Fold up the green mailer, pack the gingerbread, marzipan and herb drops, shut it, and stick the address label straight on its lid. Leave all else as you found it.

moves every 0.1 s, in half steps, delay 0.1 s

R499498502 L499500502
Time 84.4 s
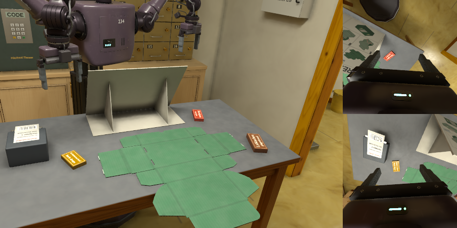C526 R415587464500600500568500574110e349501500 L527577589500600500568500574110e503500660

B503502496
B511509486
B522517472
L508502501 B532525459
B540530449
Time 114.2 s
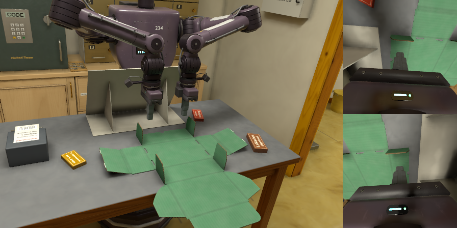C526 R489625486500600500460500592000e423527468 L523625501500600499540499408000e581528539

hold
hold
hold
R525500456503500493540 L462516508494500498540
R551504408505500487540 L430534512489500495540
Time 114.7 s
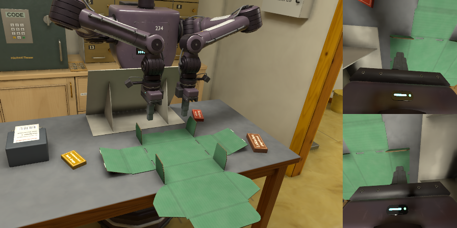C526 R489625486500600500460500592000e423527468 L523625501500600499540499408000e581528539

R556506391509500484540e504514495 L447526508491500496540
R557506394507500483540 L481508503496500498540
R565506401505500483540 L498498504500500500540
R576510415506500481540 L502498505500500500532
R595520442508500475540
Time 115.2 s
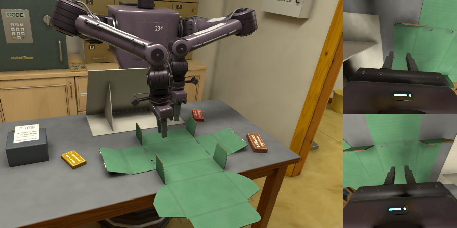C526 R504627459514599507460499592034e425532467 L513630502503600494540494409042e574531531

R608534469509500473540 L497506501
R594556487509500478540 L482540492
R569574496507500483529e555558503 L469572485
R537568500502500490500 L476570490
R512548503 L490548498
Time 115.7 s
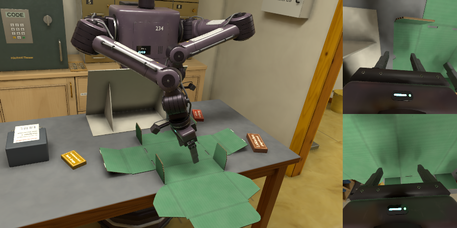C526 R528639449532593516460499591105e440546466 L510638501503600494540494409060e570536527

R500530504 L497530503e494512493
R500520504 L500520504e497506497
R501512503 L499512502
R500514504 L502510501
R500516504500500500500 L505506493
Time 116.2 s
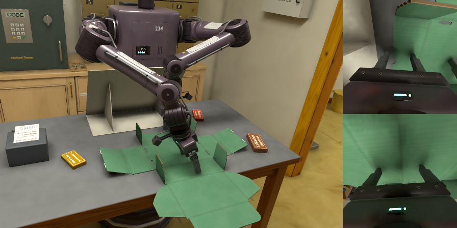C526 R530646449534593515460500592106e442551466 L509647500503600494540493409060e568541524

L508504486
L510504480
L511504479
L509502484
L507498488
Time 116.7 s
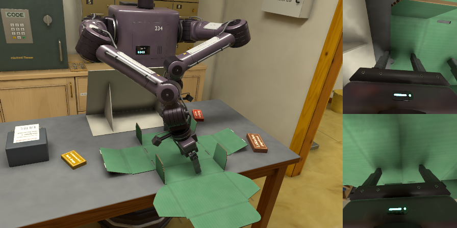C526 R530647449535592516460500592106e442551466 L510647498502600496540495408061e568541524

L506490492
L505480493
L506474492
L506470490
L506468485
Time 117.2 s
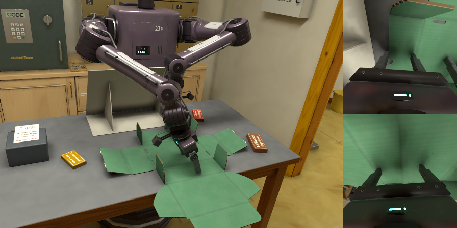C526 R530646449535592515460500592106e442551466 L510645497502600495540495408061e569540525

L508470482
L507480483
L502492496
hold
hold
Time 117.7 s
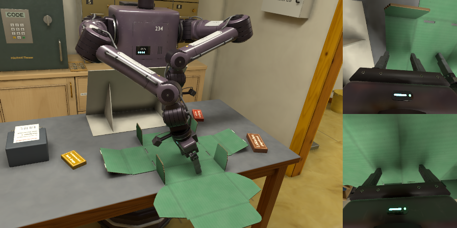C526 R530647449535592515460500592106e442551466 L512639494503600494540494409060e569536526

hold
hold
L502500501
L503500499
hold
hold
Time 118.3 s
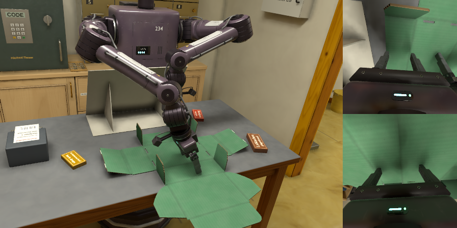C526 R530647449535592515460500592106e442551466 L512639494503600494540493409060e569536526

hold
L493512521
L488526538500502500500
L492532529
L498532510e495518491
L500526500e494510493
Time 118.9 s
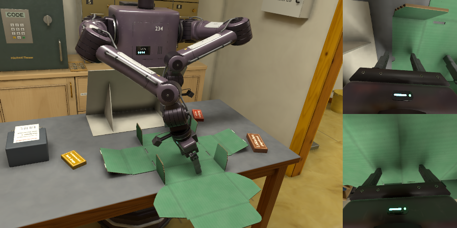C526 R530647449535592515460500592106e442551466 L510644499503600494539493408060e569540525

L500518500
L505508493
L508506486
L510506480
L511504479
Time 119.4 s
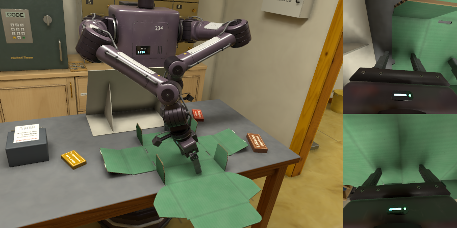C526 R530647449535592515460500592106e442551466 L510647499502600496539495408061e568541524

L509502482
L506500490
L506492490
L506482490
R497516507 L507474488
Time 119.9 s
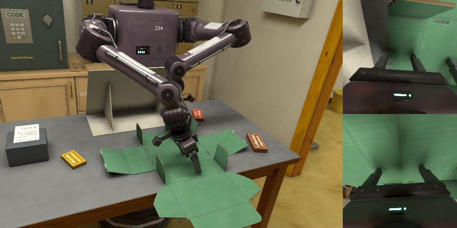C526 R530646449535592515460500592105e442551466 L511647497502600496539495408061e569541524

L506470485
L508468482
L509470478
L508480482
hold
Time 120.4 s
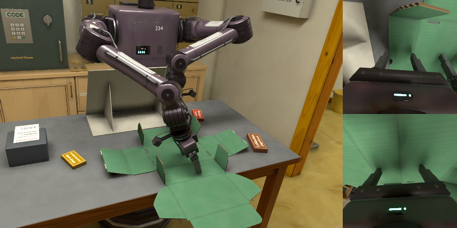C526 R530646449535592515460500592105e442551466 L512640495502600496539495408061e570537526

hold
hold
L501508498
L497520507
L495520513
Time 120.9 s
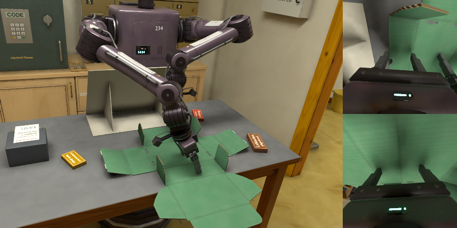C526 R530647449535592515460500592105e442551466 L512640495502600496539495408061e570537526

L494516515e497502497
L497520512
L499526502
L506518492
L507504488
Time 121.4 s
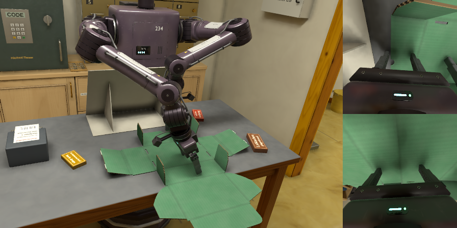C526 R530647449535592515460500592105e442551466 L511647497503600494539493408060e568540524

L506486485
L505472487
L506466485
L507464483
L508464480
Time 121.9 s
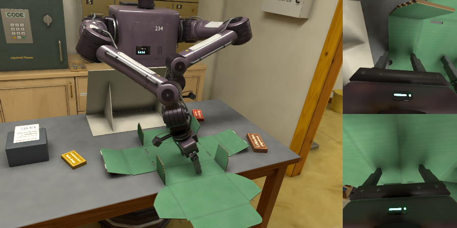C526 R530647449535592515460500592105e442551466 L512643496502600495539495408061e569538525

L509466478
L511468474
L512472470
L515474465
L516478461
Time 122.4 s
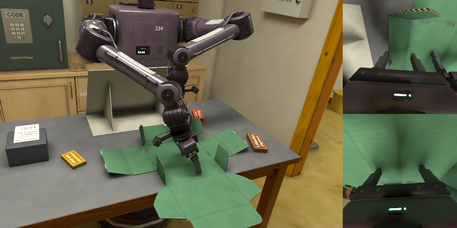C526 R530647449535592515460500592105e442551466 L514634490502600496539495408061e570533527

L516488461e496488500
L514500467498500499460
L508534486504500502460
L500564504509500504460
L497560507
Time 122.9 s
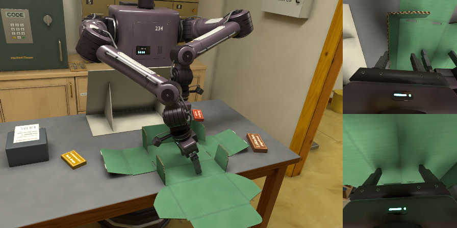C526 R530647449535592515460500592105e442551466 L517634484502600497539497408060e569533526

L499540502499500502500
L500530500499500502460
L503526499500500500464
L502518501
hold
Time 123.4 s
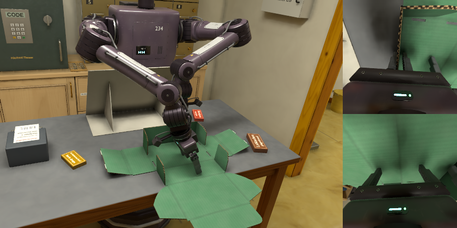C526 R530647449535592515460500592105e442551466 L516646485500600500539500408007e568541524

hold
hold
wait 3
R490470504498500506495 L500508500
R481428494495500511500 L500512500
R466412462488500523500 L500516500
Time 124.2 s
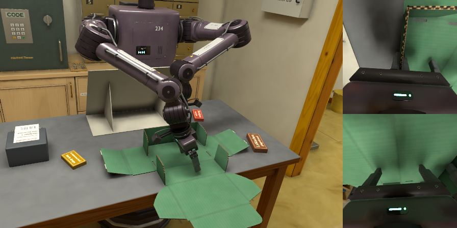C526 R529642449532593515460500592106e442549466 L516646485500600500539500408002e568541524

R443428444484500539500 L500520500
R431440432482500543500 L500526500
R421454430485502537500e544454525 L500530500
R411484437490502524500e503474508
R413518449e470500490
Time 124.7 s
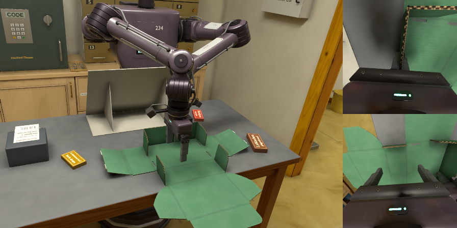C526 R512625433503600501461500592100e449533471 L516646485500600499539499408003e568541524

R439560468e473536482
R475584487e491556485
R494562498e503542493
R501520498e507518499
hold
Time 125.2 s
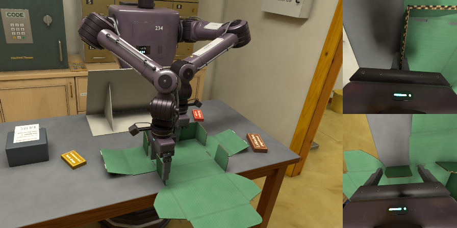C526 R501639427500600500461500592100e445541468 L516646485500600500539500408003e568541524

hold
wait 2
R499502497
R500504494
hold
hold
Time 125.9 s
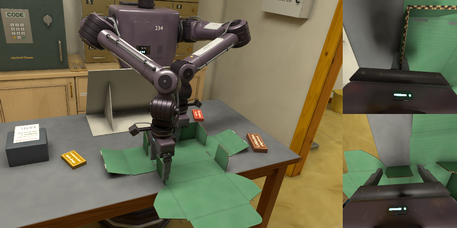C526 R501639427500600500461500592100e445541468 L516646485500600499539499408002e568541524

hold
R494500508
R491500518
R490500520
R491500518
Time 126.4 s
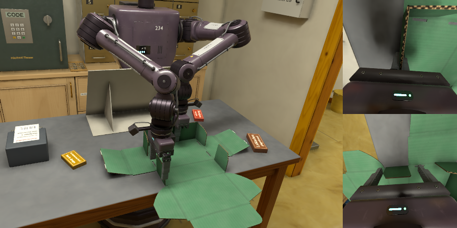C526 R500639429500600500461500592101e442540467 L516646485500600499539499408002e568541524

R493500517
R494498515
R494494515506498502500
R492490518507498503500
R490486524
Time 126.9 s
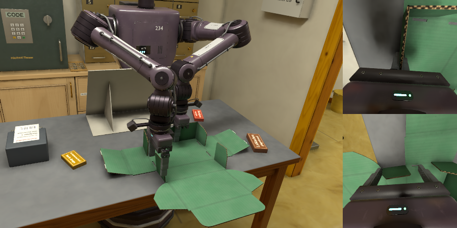C526 R499637431501600499461502592102e439539467 L516646485500600500539500408002e568541524

R489484528507500503500
R485482535509500504500
R485482537510500506500
R488492530
R493504517507498503500
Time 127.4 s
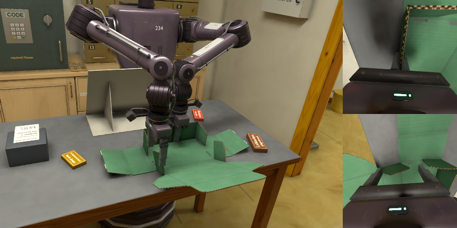C526 R498631436500600501461499592102e436535467 L516646485500600499539500408002e568541524

hold
hold
R491502522509500504500
R485492535
R482492543508500506500
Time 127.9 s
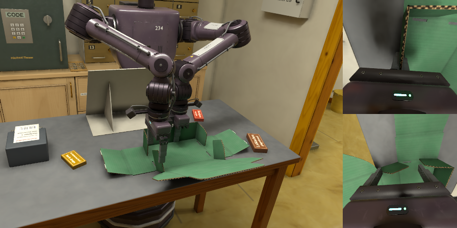C526 R497629438500600502461498592102e434534467 L516646485500600499539500408002e568541524

R482496544510500506500
R482502544511498505500e491494501
R482508543509498504500
R482514543
R483518541506500502500
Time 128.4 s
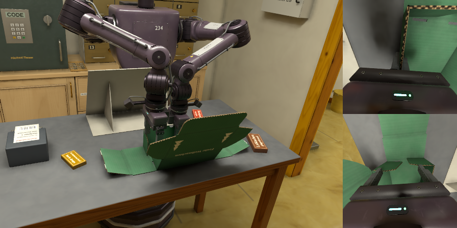C526 R493626448498600505461494592101e429531467 L516646485500600499539499408002e568541524

R483524532498500499500
R485526522491500496486
R492522510494500498500
R499514497502500501474
R504514491
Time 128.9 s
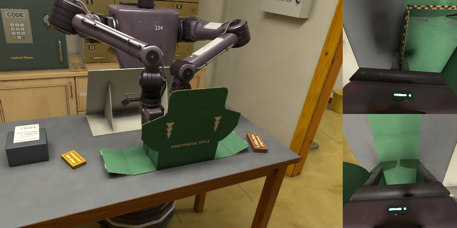C526 R490628455501600500461501592097e423532467 L516646485500600499539499408002e568542524

R508514486
R510514496
R511514500
hold
R503516499
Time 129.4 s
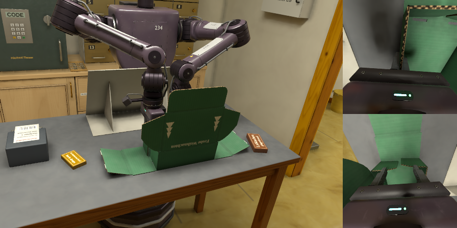C526 R492628454501600499461501592074e425532467 L516646485500600499539499408002e568542524

hold
hold
R497514501
R496514505
R494514508
